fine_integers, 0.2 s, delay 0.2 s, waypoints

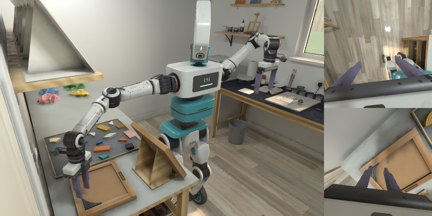R 238 -783 86, 0 0 -100, -66 75 0, 45. L 340 280 382, 0 0 -100, 0 -100 0, 128. Base. Camera 1024 -899 804, -76 51 -41, 55 83 1
23780,-78282,8580,-11063,29381,-15,4453,34033,28038,38194,31414,3,-45,12800,0,0,0

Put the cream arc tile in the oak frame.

23759,-78294,8579,-11035,29388,36,4453,33925,28066,38212,31417,2,-1,12800,-4613,0,0
